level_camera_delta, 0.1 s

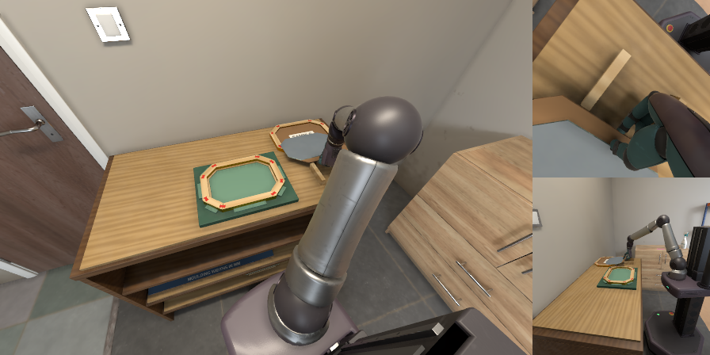R 239 551 629, -22 69 69, 21 73 -65, 0, tips 15 38 123, 16 54 124, 6 44 64, -10 41 57, -22 41 52. Base. Camera 603, 0 73 68, 100 0 0

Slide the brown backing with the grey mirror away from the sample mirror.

R515501458499499500500t503521491i504480491m500500499r500500500l500500500 B500500500
